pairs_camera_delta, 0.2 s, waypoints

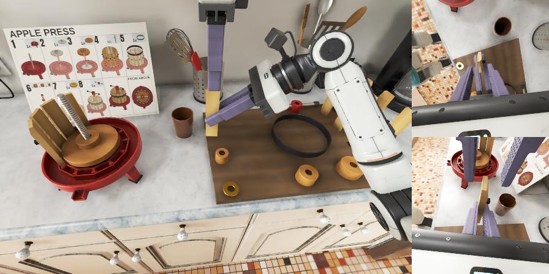R 14 -46 459, -79 40 48, 6 -72 69, 11. L 16 -119 384, 0 69 73, 6 -73 69, 36. Base. Head 1 46. Camera 456, 0 -69 -72

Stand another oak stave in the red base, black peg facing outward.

R: position x=+1 y=-8 z=-7 rotation rx=+0.3 ry=+0.0 rz=+0.0 grip=-11 | L: position x=+0 y=+0 z=+0 | base forward=+0 left=+0 turn_left=+0.0 | head pan=-0.1 tilt=-0.1
